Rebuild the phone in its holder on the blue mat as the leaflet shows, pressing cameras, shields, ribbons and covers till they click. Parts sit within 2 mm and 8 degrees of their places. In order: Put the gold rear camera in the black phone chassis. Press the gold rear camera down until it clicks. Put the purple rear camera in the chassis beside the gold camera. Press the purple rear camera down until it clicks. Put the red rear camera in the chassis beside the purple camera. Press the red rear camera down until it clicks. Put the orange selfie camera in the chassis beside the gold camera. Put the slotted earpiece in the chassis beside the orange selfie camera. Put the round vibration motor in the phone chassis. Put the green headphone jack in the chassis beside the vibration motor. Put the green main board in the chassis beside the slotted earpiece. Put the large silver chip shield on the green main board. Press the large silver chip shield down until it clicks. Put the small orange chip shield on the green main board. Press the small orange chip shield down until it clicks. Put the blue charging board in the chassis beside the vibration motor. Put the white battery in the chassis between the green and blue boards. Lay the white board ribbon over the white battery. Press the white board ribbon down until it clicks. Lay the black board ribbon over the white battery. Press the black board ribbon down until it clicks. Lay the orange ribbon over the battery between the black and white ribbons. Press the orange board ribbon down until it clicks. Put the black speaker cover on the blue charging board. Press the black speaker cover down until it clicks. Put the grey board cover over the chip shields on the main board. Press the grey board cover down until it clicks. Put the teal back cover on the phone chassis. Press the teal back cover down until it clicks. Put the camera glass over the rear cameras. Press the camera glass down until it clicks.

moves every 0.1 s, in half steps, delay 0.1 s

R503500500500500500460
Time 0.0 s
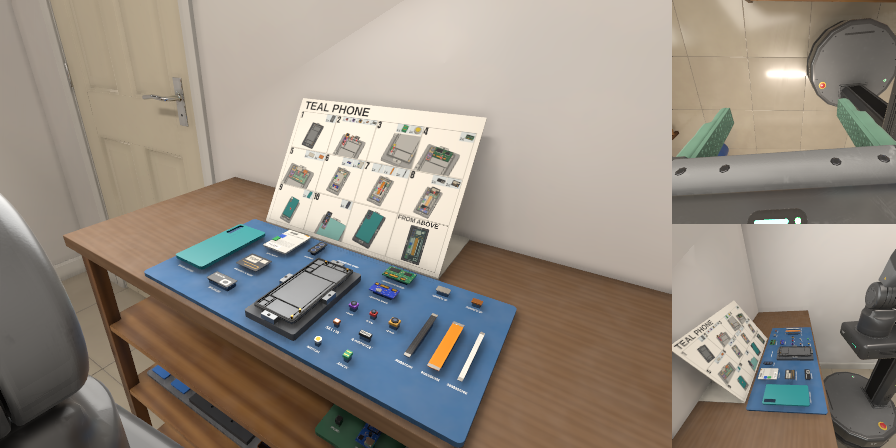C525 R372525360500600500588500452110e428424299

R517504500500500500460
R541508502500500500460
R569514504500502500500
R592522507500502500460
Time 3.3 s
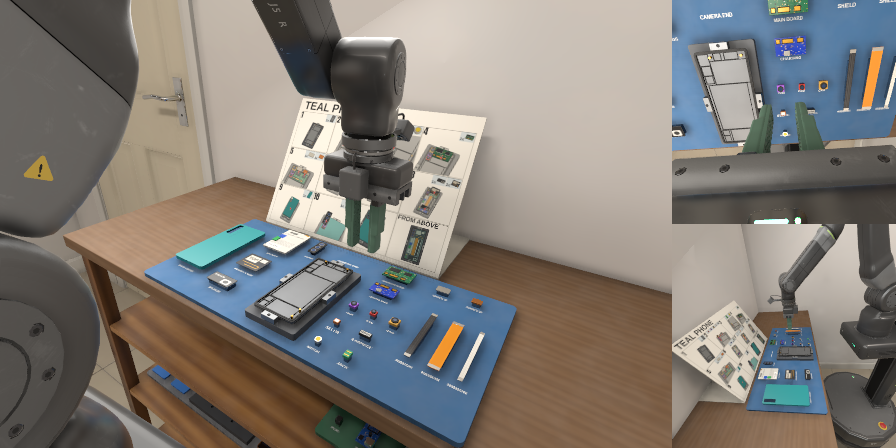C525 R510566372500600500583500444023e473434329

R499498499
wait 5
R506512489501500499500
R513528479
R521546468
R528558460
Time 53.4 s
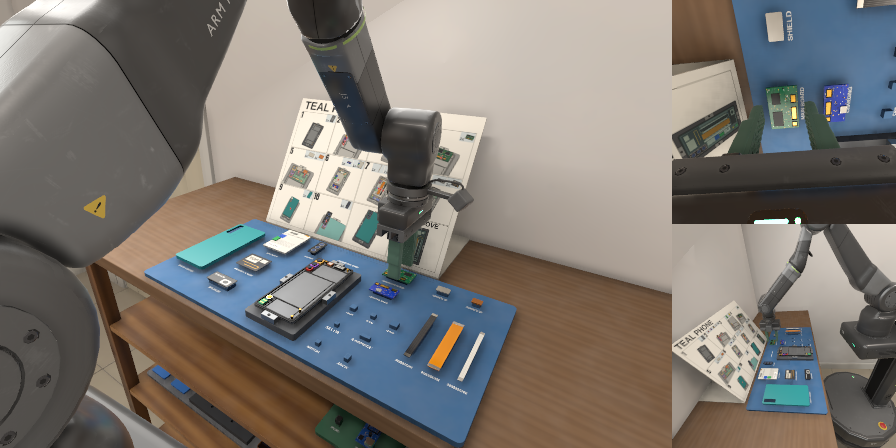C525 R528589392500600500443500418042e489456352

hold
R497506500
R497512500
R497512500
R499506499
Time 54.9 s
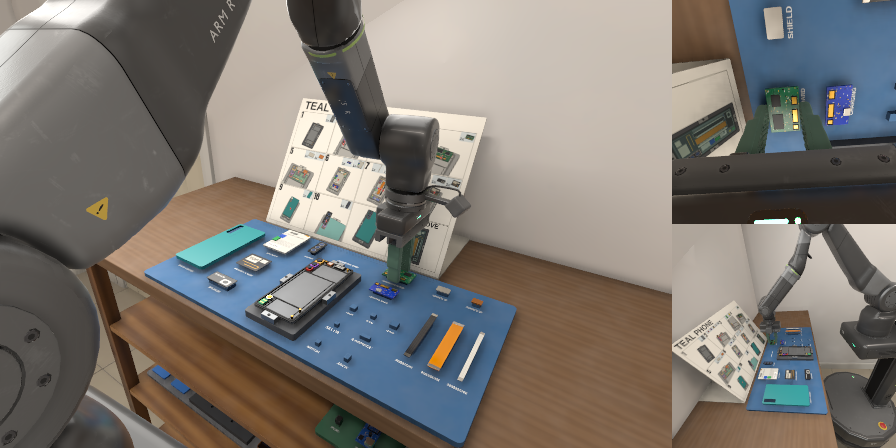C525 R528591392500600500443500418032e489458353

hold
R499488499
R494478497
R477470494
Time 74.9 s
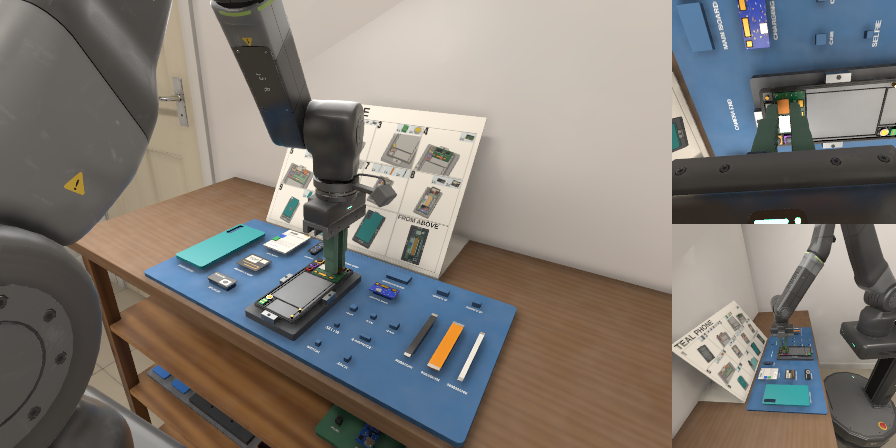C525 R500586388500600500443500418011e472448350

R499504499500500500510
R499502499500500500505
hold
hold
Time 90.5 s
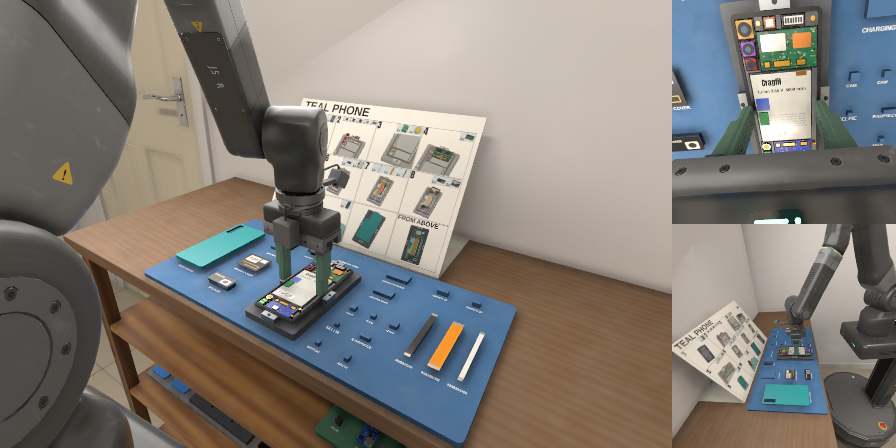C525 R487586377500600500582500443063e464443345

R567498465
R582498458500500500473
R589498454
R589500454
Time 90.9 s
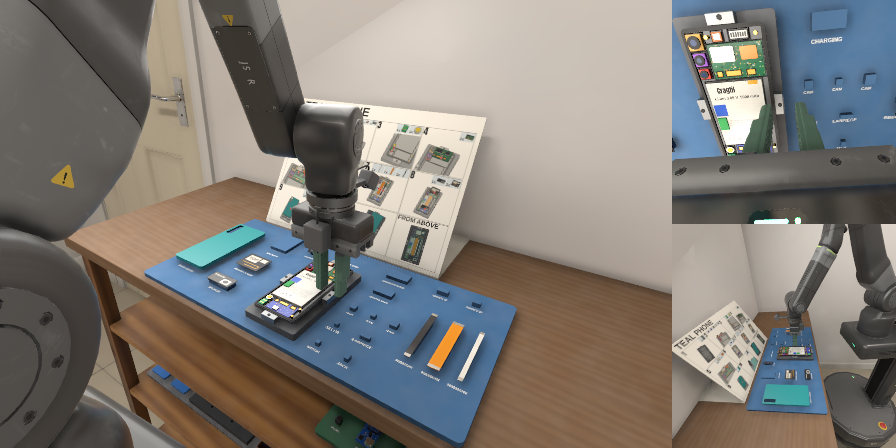C525 R501585370500600500582500443023e473442342

R589502454
R589504454
R589508454
R589510454
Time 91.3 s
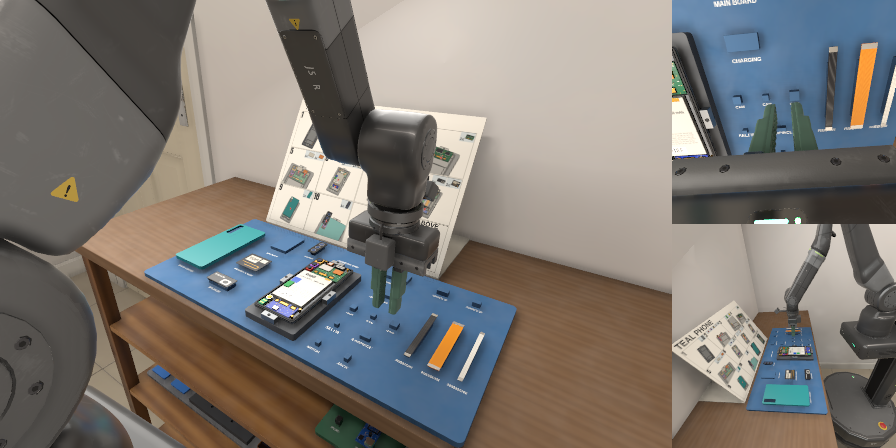C525 R520585360500600500583501444015e487443337

R589510454
R585512455
R567510465
R544506476
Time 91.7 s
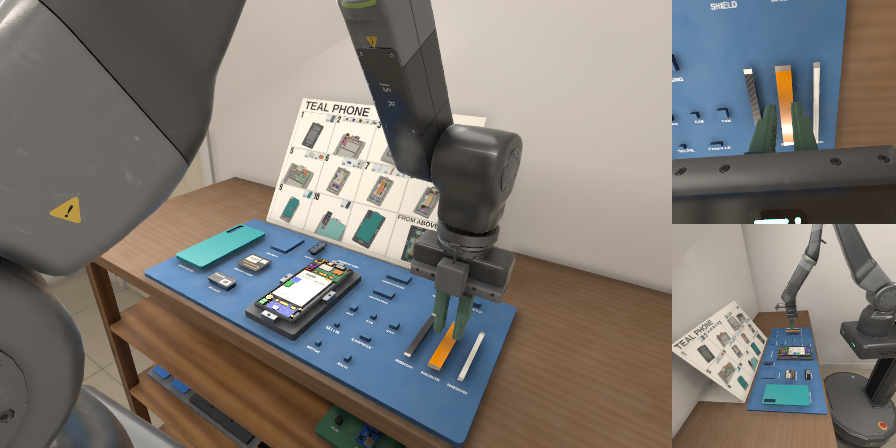C525 R540588350500600500583501444015e501447332

R521502487
hold
hold
hold
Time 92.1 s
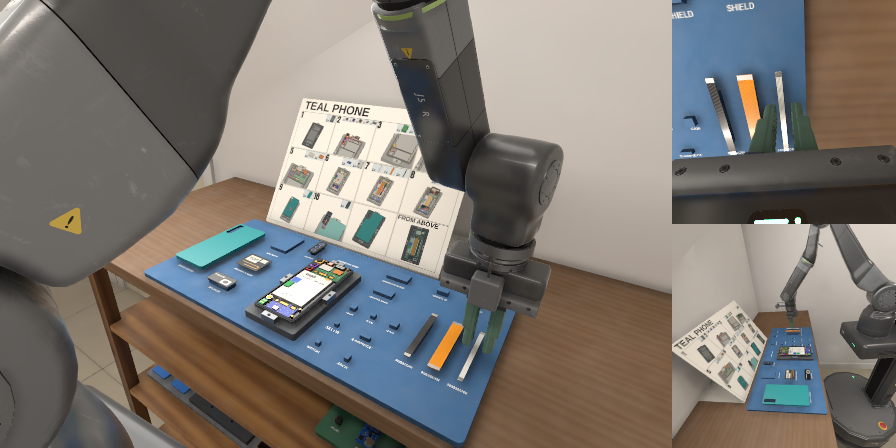C525 R547589347500600500583500444015e505449331

hold
hold
hold
R497498500
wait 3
R497506500
R496512501
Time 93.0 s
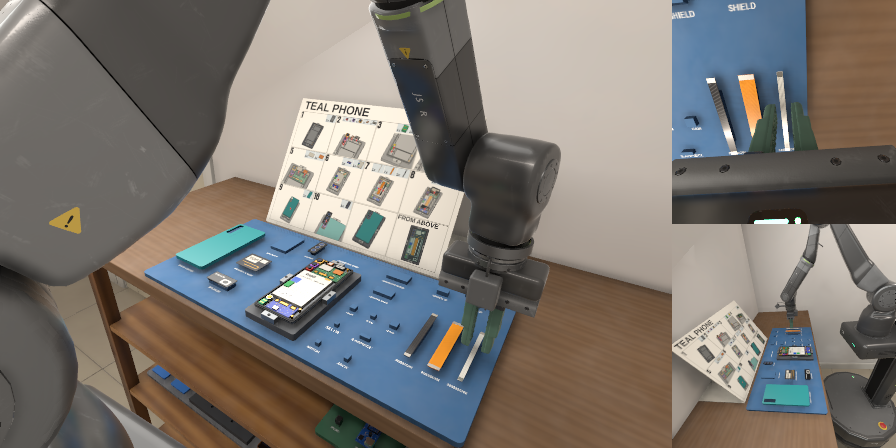C525 R546589347500600500583500444015e505449331

R496512501
R497508500
hold
hold
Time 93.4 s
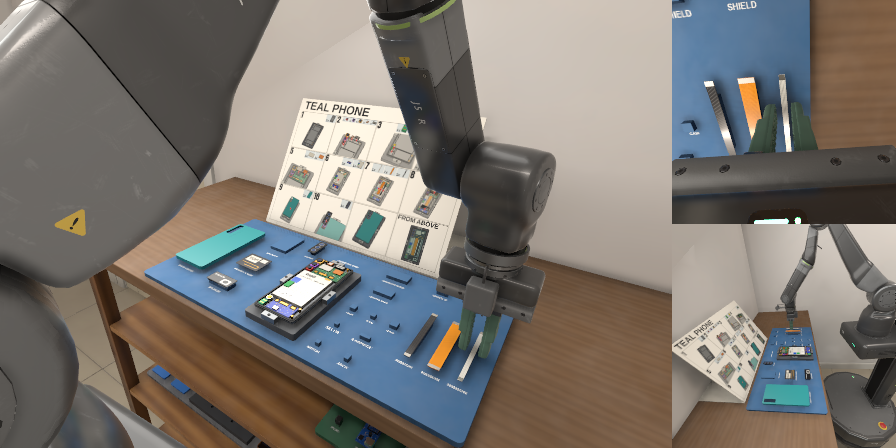C525 R546592347500600500583500444015e506450332

R499498499500500500485
hold
hold
hold
hold
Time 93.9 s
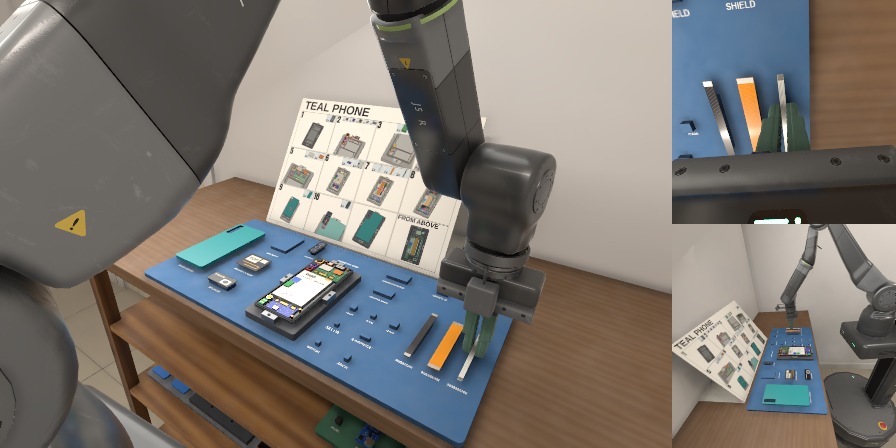C525 R546592347500600500582500443005e506451332

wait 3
R497488500
R494480503
R476476513
R453482524
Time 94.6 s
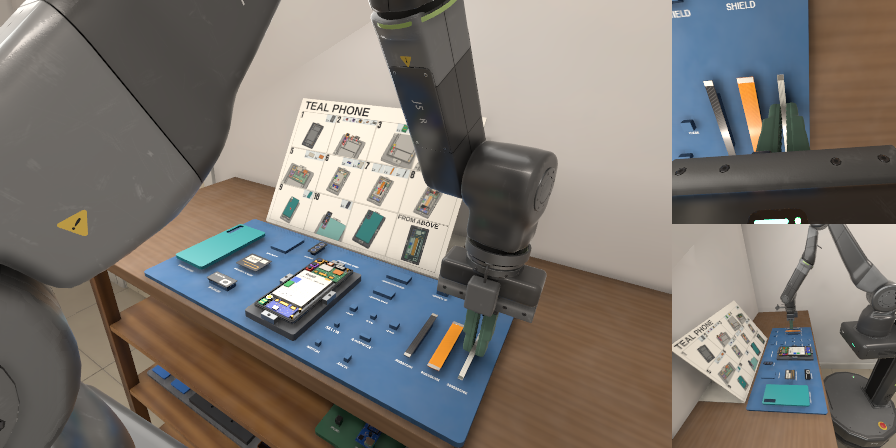C525 R546590347500600500583500444005e505450331

R432488537
R415488545
R409488548
R408488549
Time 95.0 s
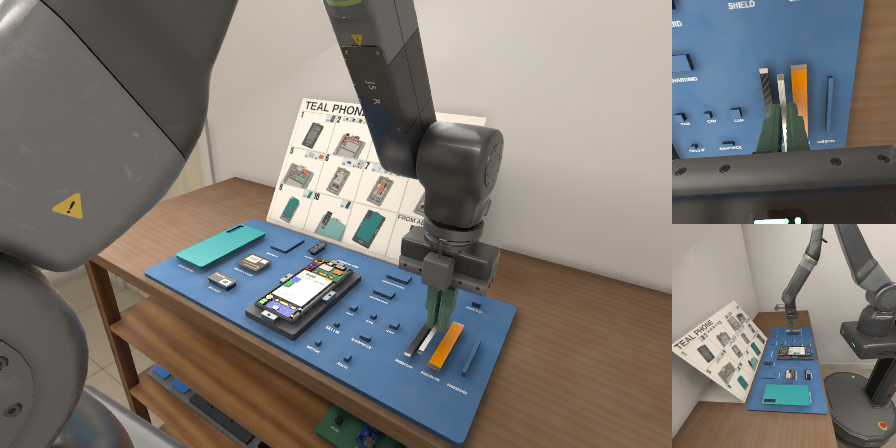C525 R532587355500600500583500444005e495446335

R408490549
R408494549
R409496548
R409498548
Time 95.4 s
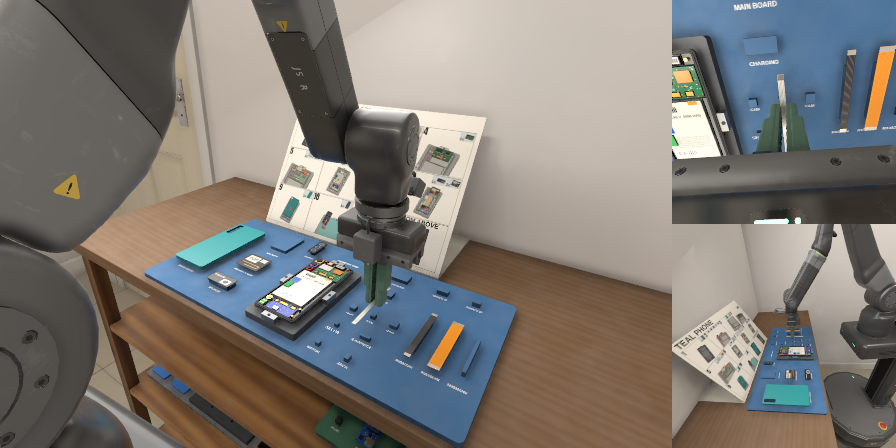C525 R512585366500600500582499443005e481443340

R409500548
R414502546
R431502538
R452502525
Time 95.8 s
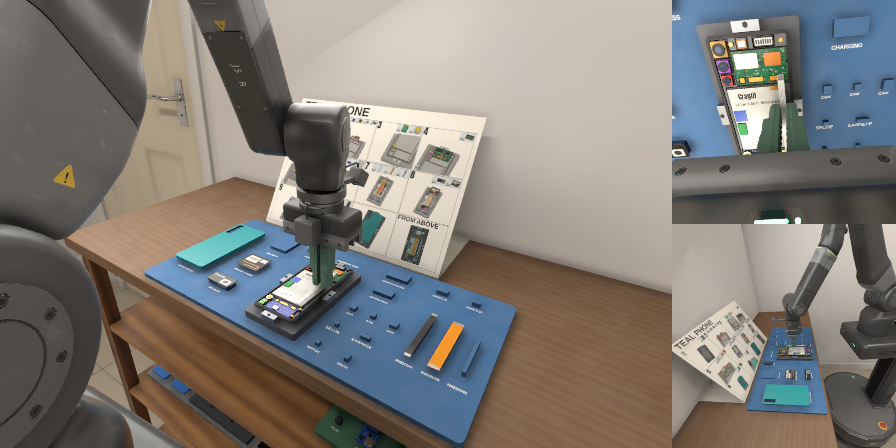C525 R492585377501600500582499443005e468443345

R477500511
R493498501
hold
hold
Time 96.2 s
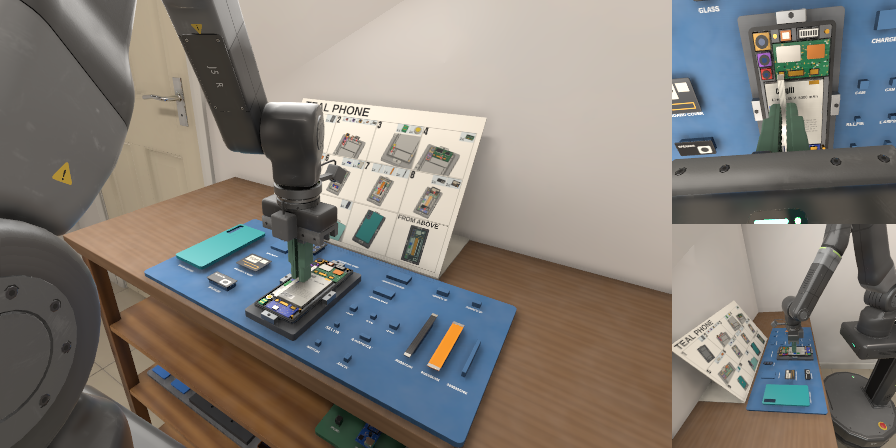C525 R486586381500600500583500444005e463444347

hold
hold
R503500497
hold
hold
R500498497
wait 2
R500502497
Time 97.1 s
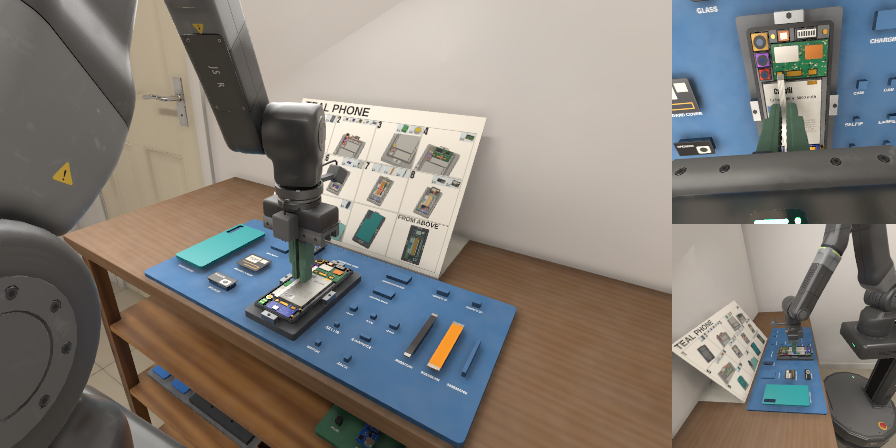C525 R486586381500600500583500444005e464444347

R499506499
R499506499
R499504499500500500510
R500502497500500500506
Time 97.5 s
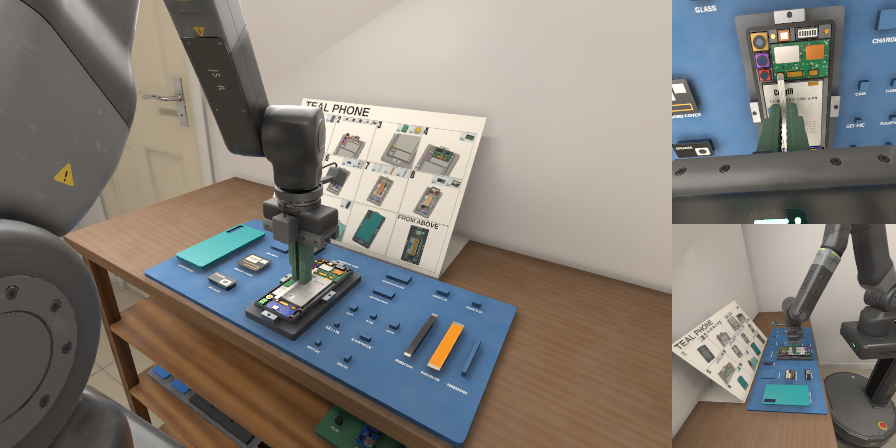C525 R486587381500600500583500444005e464444348

hold
hold
hold
hold
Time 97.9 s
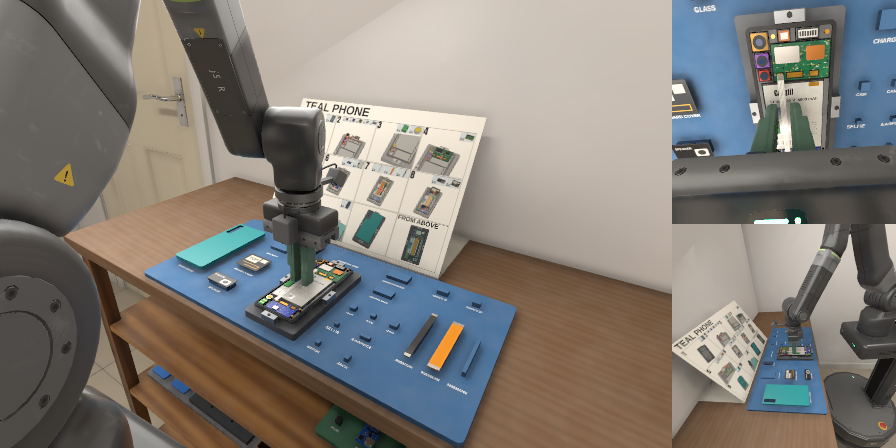C525 R486587381500600500583500444011e464445348

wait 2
R500494497
R500488497500500500489
R497490486
R496496476
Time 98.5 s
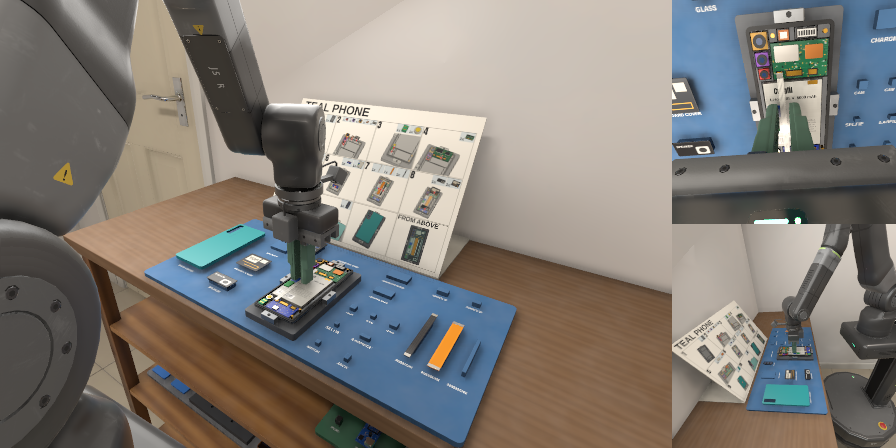C525 R486586380500600500583500444011e464444347

R497498483
hold
hold
hold
hold
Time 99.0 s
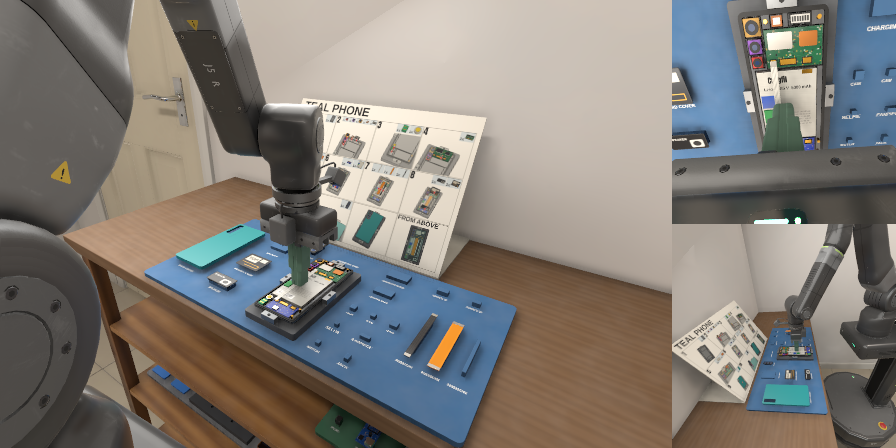C525 R486586377500600500583500444000e463443346

R500500497
R500504497
R500510497
R499516499
R499516499
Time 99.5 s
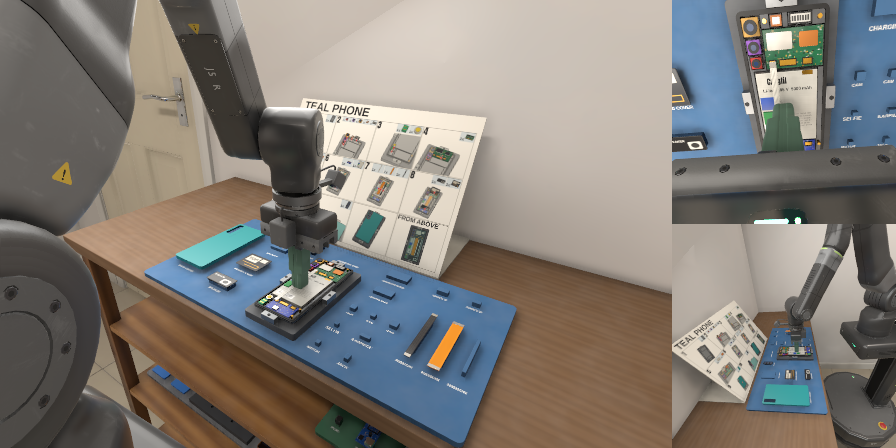C525 R486587377500600500583500444000e464444347

hold
hold
R499500499
R501488496500500500518
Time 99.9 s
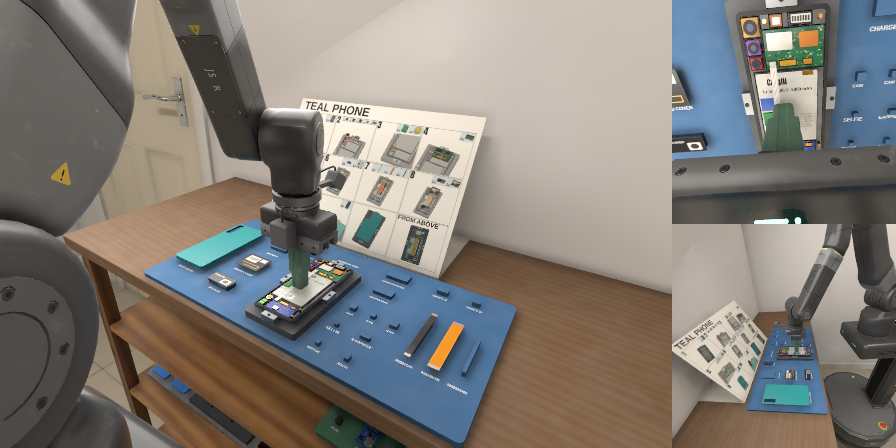C525 R486587377500600500583500444000e464444347

R518486487
R540490477
R559496469
R574496461
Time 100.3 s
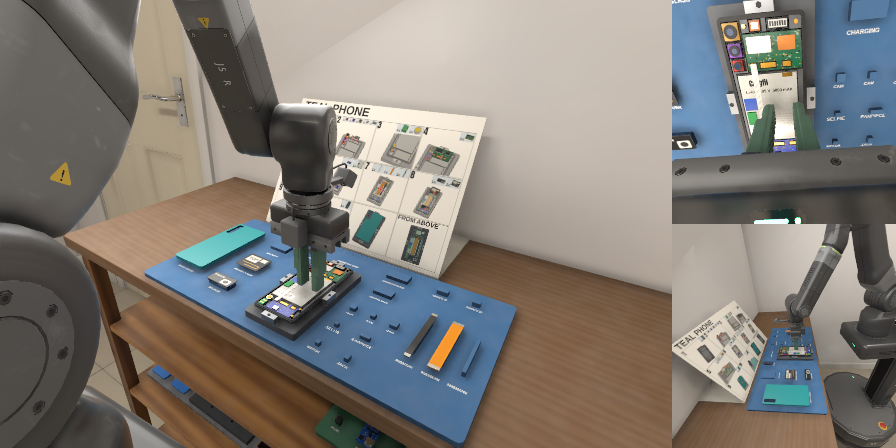C525 R492585374500600500583500444018e466442344

R581498456
R581502456
R579504458
R579508458
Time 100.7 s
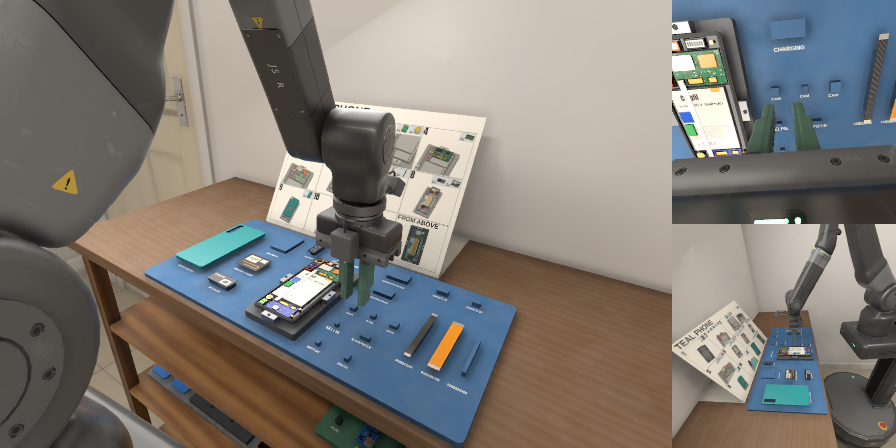C525 R509585365499600500583501444018e478442341

R581512456
R576512458
R559510466
R541508476
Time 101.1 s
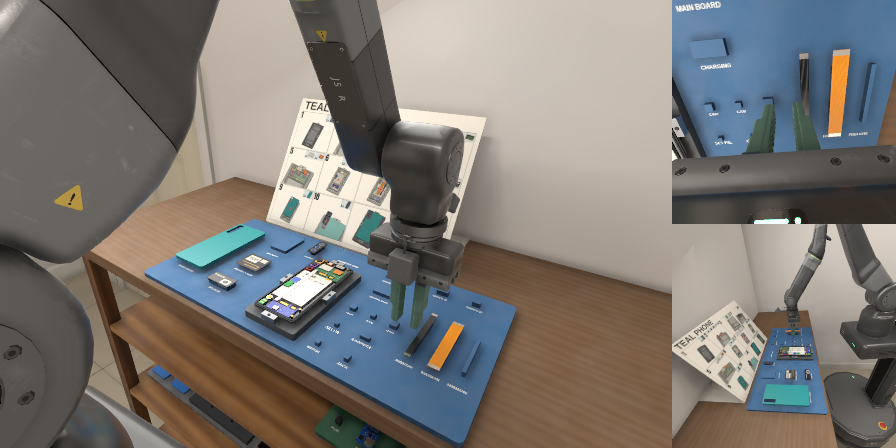C525 R526588356499600500583501444018e491445337

R520502489
R506500497
hold
hold
hold
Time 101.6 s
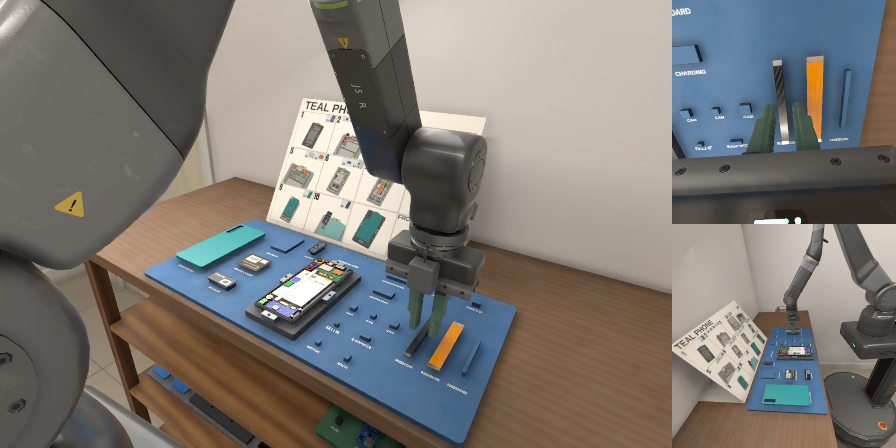C525 R530589354500600500583500444018e495446336

hold
R496498499
hold
R497500500
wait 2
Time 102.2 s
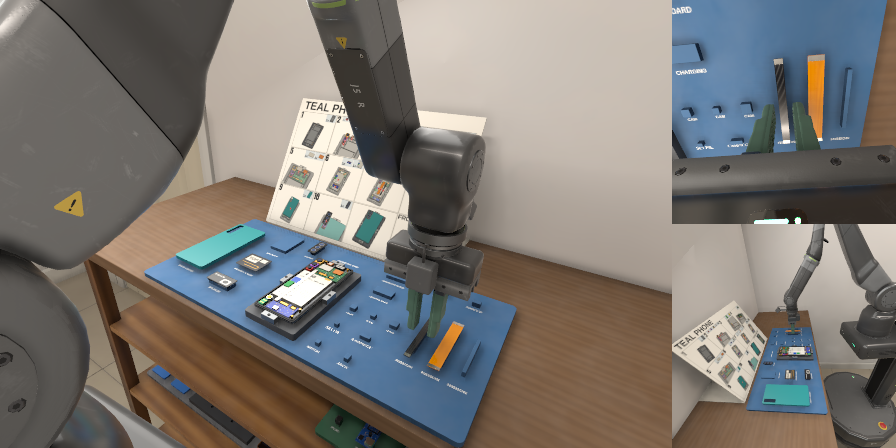C525 R530589354500600500583500444018e495446336

R499498499
R499502499
R499508501
R499512501
R497510500
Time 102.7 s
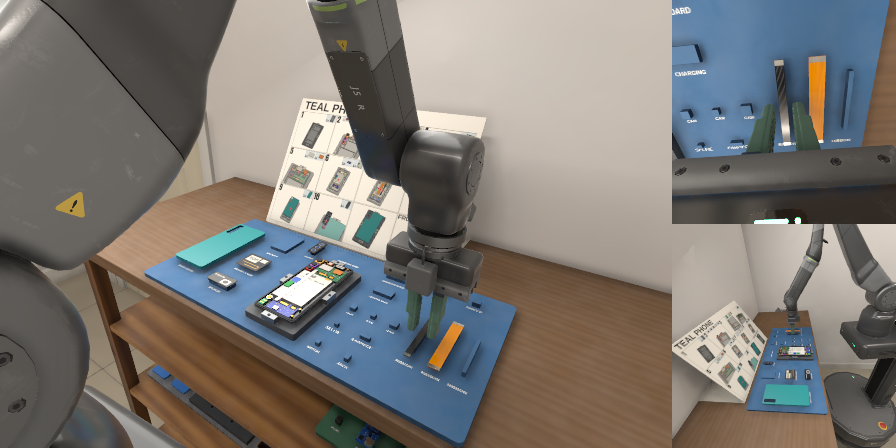C525 R530590355500600500583500444018e496447337

hold
R499500499
R499500499500500500489
hold
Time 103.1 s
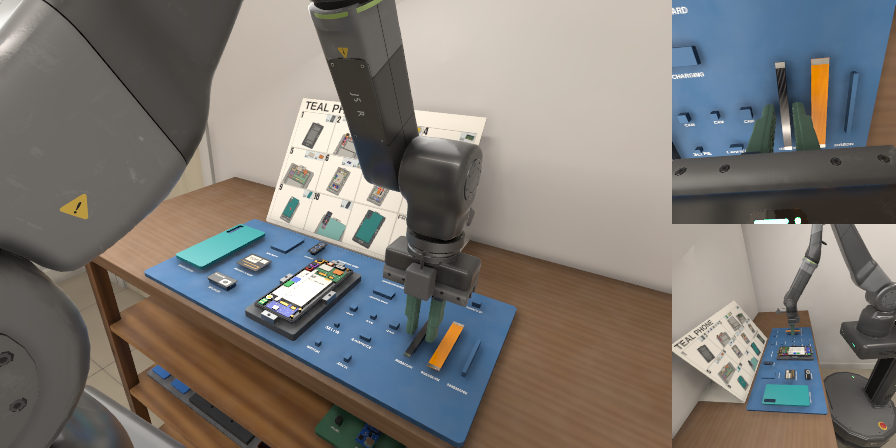C525 R530592355500600500583500444018e496448338

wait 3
R499498499500500500497
hold
hold
R497488500
R494478500
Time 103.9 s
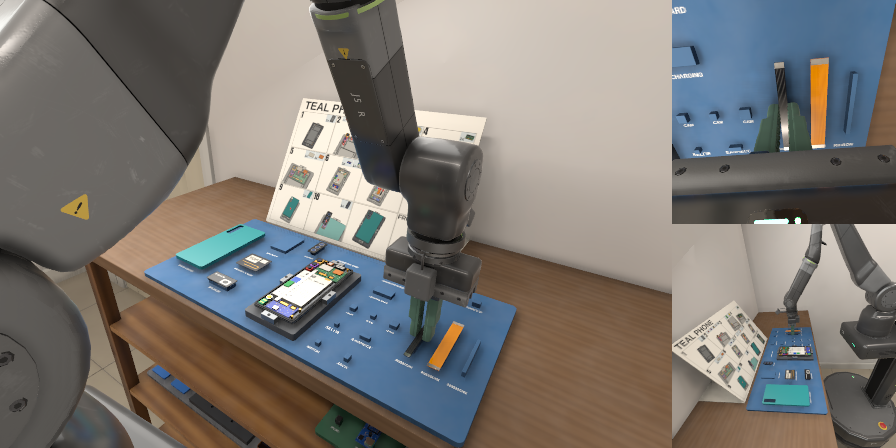C525 R530592355500600500583500444008e496448338

R477476508
R455482520
R433486532
R418484539
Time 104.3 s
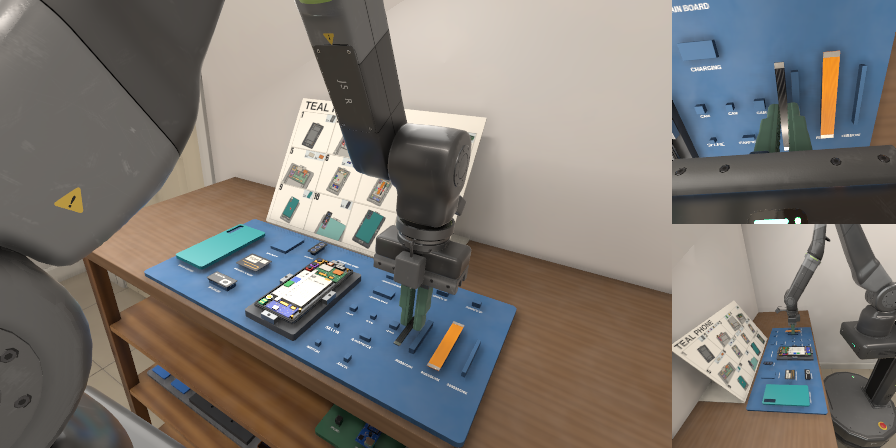C525 R525588357500600500583500444008e491445337

R411486541
R411490541
R411496541
R415500539
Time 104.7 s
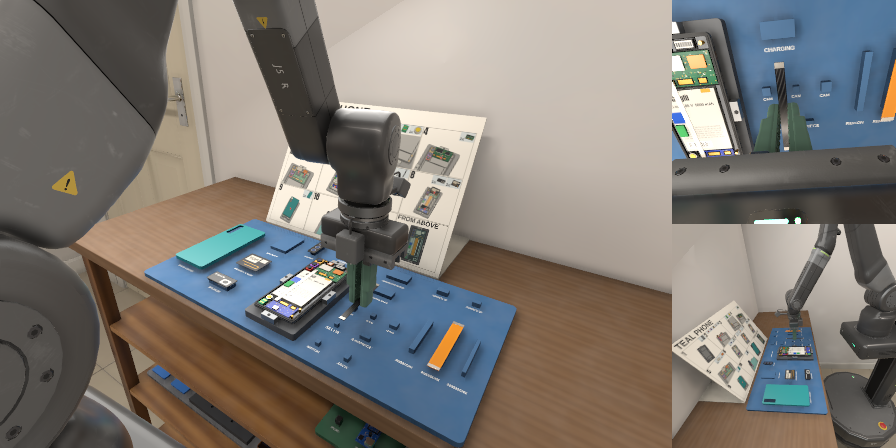C525 R507585366500600500583499444008e478442341

R432502531
R455502520
R477502508
hold
